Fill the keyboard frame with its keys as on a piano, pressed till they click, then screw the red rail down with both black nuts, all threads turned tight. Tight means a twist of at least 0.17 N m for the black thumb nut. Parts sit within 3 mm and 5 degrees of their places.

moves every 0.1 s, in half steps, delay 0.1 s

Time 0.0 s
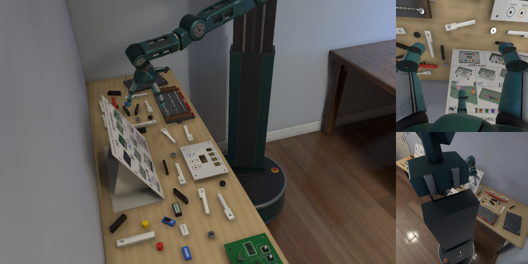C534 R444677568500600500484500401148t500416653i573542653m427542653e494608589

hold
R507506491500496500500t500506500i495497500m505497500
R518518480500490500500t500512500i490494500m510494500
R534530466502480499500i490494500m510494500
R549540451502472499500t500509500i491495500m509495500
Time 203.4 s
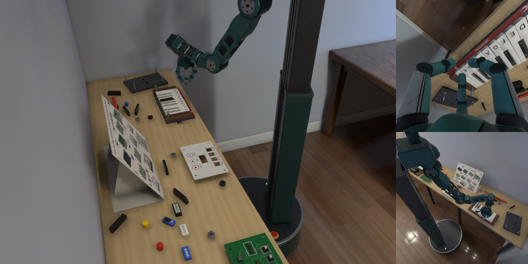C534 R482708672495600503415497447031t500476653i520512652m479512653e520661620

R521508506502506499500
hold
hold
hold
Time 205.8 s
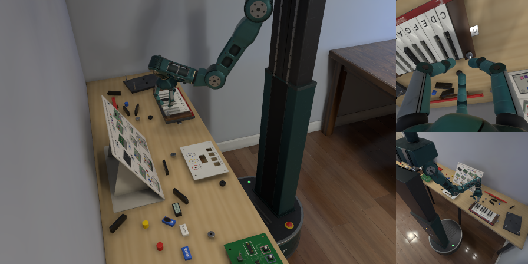C534 R457709612494600502453499412031t500476653i520512652m479512653e517662587

B500500584
B500500586
B500500587
B500500588
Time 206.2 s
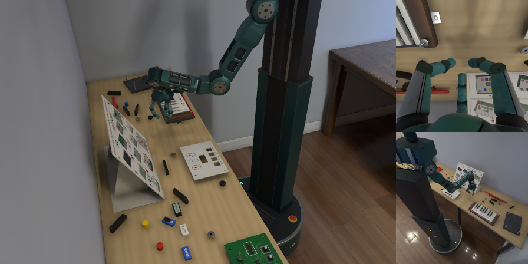C534 R456709582494600501476499403031t500476653i520512652m479512653e520662573

R501500498 B500500589
B500500589
B500500588
B500500587
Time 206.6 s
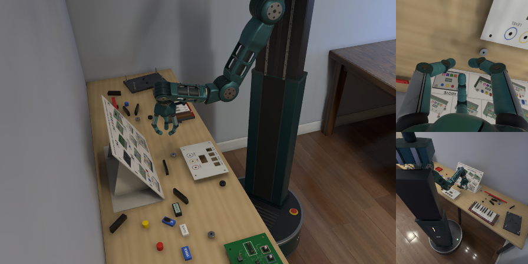C534 R462709552494600499502499400031t500476653i520512652m479512653e526662559

B500500586
B500500584
B500500582
B500500579
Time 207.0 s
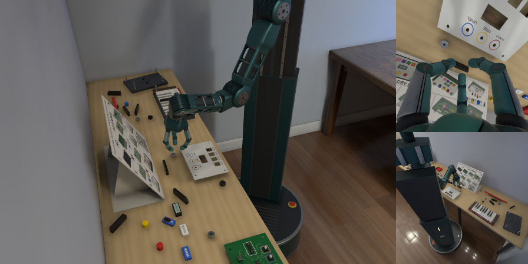C534 R476709524494600498527499404031t500476653i520512652m479512653e536662548

B500500577
B500500574
B500500570
R498500501 B500500566
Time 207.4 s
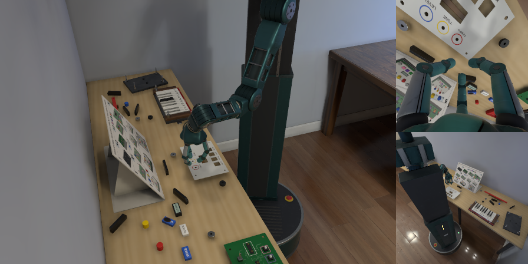C534 R493709504495600496548499412031t500476653i520512652m479512653e547662540

B500500562
B500500558
B500500554
B500500549
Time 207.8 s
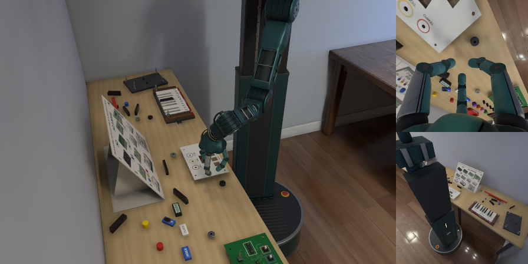C534 R511709490495600495564499423031t500476653i520512652m479512653e557662536

B500500543
B500500538
B500500533
B500500528
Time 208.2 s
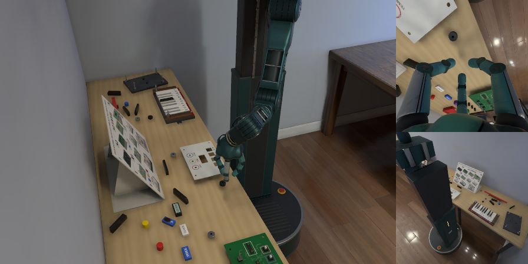C534 R525709483496600495574499432031t500476653i520512652m479512653e564662534

B500500522
B500500517
R498500501 B500500511
hold
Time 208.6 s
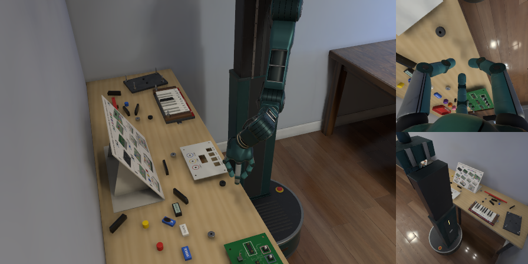C534 R533709479496600494578499438031t500476653i520512652m479512653e568662534

B503500497
B510500489
R501500498 B520500480
B529499472
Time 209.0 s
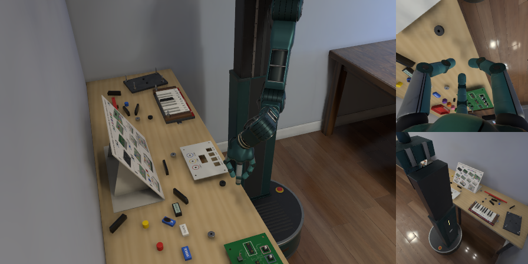C534 R533709479497600494578499437031t500476653i520512652m479512653e569662532

R500502494 B537499463
B544498457
B551498450
B558497444
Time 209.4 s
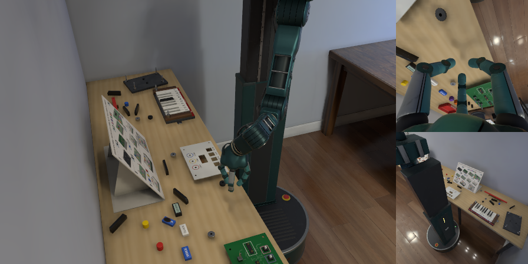C534 R525709469496600495571499430031t500476653i520512652m479512653e567662519

B562497440
B566496436
B569496432
R498502499 B571495431
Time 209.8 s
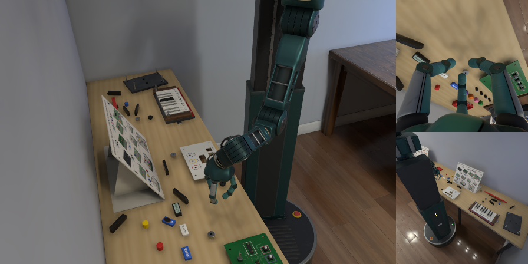C534 R511709454495600495558499418031t500476653i520512652m479512653e560662496

B572495431
B571495433
B569496434
B566496437
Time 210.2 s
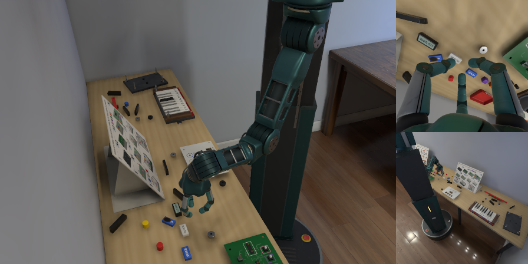C534 R491709441494600497539499408031t500476653i520512652m479512653e548662471

B563496440
B558496444
B552497451
B544498459
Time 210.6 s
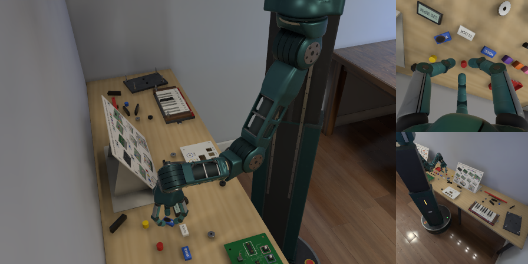C534 R471709432494600498522499402031t500476653i520512652m479512653e533662452

R501498502 B537498466
B528499473
B520499482
B511499490
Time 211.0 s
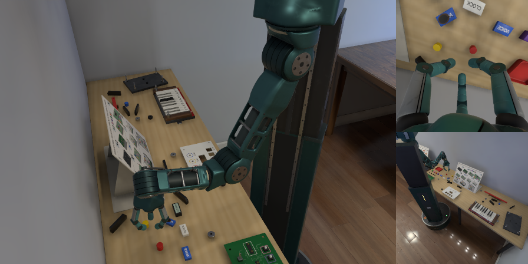C534 R458709429494600499511499401031t500476653i520512652m479512653e522662442

R502498501
hold
hold
hold
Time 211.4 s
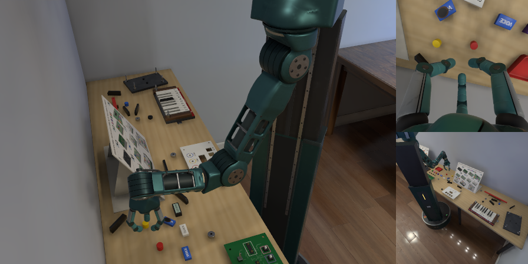C534 R456709427494600499510499400031t500476653i520512652m479512653e520662440

hold
hold
hold
hold
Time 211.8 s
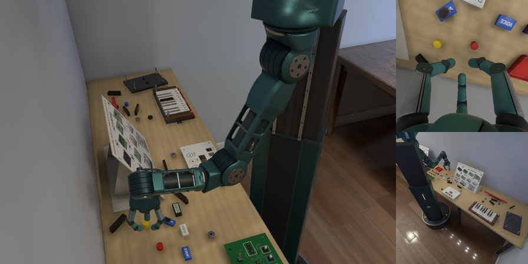C534 R456709428494600499510499400031t500476653i520512652m479512653e520662440

R497486503502494501500
R491474504506488500500
R477478508516478496500
R466492511527468491500
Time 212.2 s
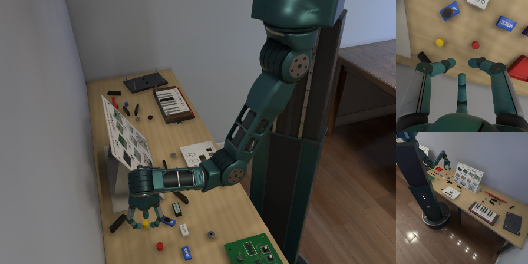C534 R455706429493600500514501401031t500476653i520512652m479512653e519662439

R454504516536456491500
R447514521541448495500
R446522523544446500500
R449524521543448503500
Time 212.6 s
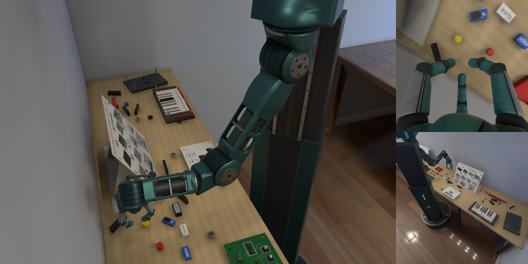C534 R446706433496597523543522412031t500476653i520512652m479512653e514658435

R457526519538454506500
R465526515529462508500
R476528512521472508500
R485528508512480508500
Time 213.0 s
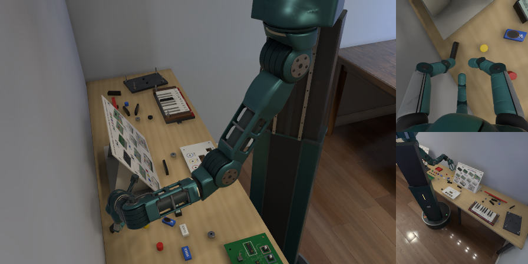C534 R436711437482588545567544440031t500476653i520512652m479512653e515658433

R493518504507488504500
R496506501
hold
hold
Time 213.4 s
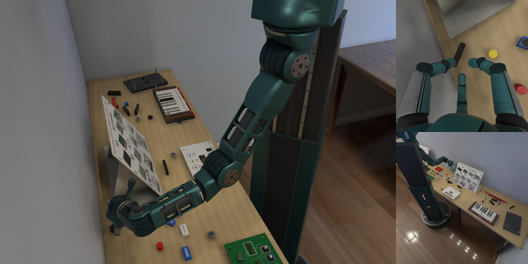C534 R434715439475584549571550450031t500476653i520512652m479512653e516658434

hold
R497508510498502499500
R493514519496502499500
R485512531
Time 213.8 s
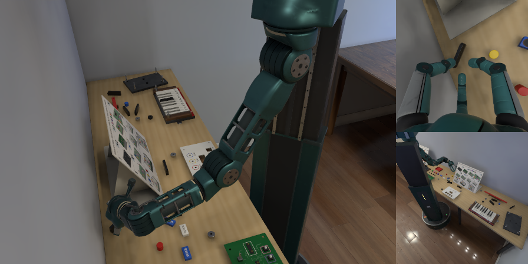C534 R433716440476584548571549449031t500476653i520512652m479512653e515658434

R483504541
R481500545
R482500543
R487500534
